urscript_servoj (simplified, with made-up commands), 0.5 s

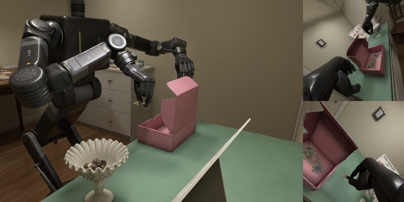R joints 59 39 -57 124 31 -98 53, 465 -146 964, 11 -15 -98, 99 13 9, 0, tips 15 39 125, 16 55 126, 6 44 67, -10 41 60, -21 41 54. L joints 38 73 -35 118 94 -45 -19, 437 234 982, 19 -24 -95, -60 74 -31, 40, tips 15 -19 124, 21 -75 125, 4 -74 125, -12 -75 122, -28 -77 109. Torso joints 297. Base. Camera 883 -808 1209, -48 83 -29, 86 51 3
right: servoj([1.0322, 0.6734, -1.0021, 2.1684, 0.5416, -1.7179, 0.9300])
right: rq_move(255)
right: set_thumb([0.015, 0.039, 0.125])
right: set_index([0.016, 0.055, 0.126])
right: set_middle([0.006, 0.044, 0.067])
right: set_ring([-0.010, 0.041, 0.060])
right: set_little([-0.021, 0.041, 0.054])
left: servoj([0.6547, 1.2672, -0.6057, 2.0616, 1.6426, -0.7918, -0.3394])
left: rq_move(149)
left: set_thumb([0.015, -0.019, 0.124])
left: set_index([0.021, -0.075, 0.125])
left: set_middle([0.004, -0.074, 0.125])
left: set_ring([-0.012, -0.075, 0.122])
left: set_little([-0.028, -0.077, 0.109])
set_torso([0.297])
set_base([0.000, 0.000, 0.0000])

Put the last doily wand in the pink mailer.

right: servoj([0.9514, 0.4775, -1.0678, 2.1283, 0.4014, -1.7300, 1.1279])
right: set_thumb([0.016, 0.046, 0.123])
right: set_index([0.017, 0.047, 0.124])
right: set_little([-0.021, 0.040, 0.055])
left: servoj([0.6546, 1.2653, -0.6071, 2.0619, 1.6398, -0.7914, -0.3377])
left: rq_move(148)
left: set_thumb([0.014, -0.019, 0.124])
left: set_index([0.021, -0.074, 0.125])
set_base([0.000, 0.000, -0.0001])
